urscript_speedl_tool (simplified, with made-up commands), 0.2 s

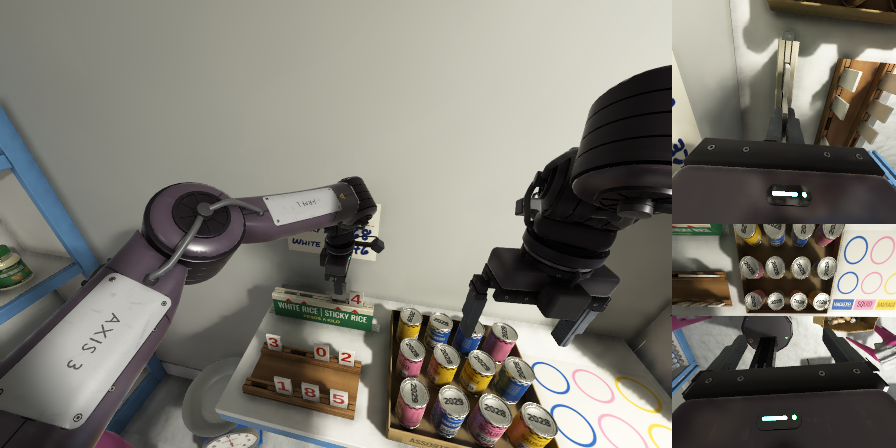R 241 306 223, 0 100 0, 99 0 -12, 110. L 7 488 481, -1 100 0, -21 0 -98, 5. Base. Camera 623, 0 52 85, 100 0 0

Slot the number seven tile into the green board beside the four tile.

right: speedl(in_tool([0.000, 0.000, 0.000, 0.00, 0.00, 0.00]), a=5)
right: rq_move(0)
left: speedl(in_tool([-0.002, -0.001, 0.017, 0.00, 0.00, 0.00]), a=5)
left: rq_move(255)
set_base([0.000, 0.000, 0.00])
